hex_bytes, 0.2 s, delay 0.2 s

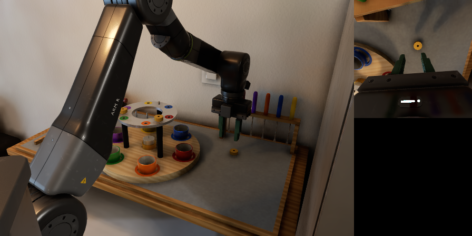R 162 426 787, 0 100 -1, 84 0 -54, 40. Base. Camera 511, 0 42 91, 100 1 0

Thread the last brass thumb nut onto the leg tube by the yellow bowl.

80682482B7FE7F97CFA39800800800
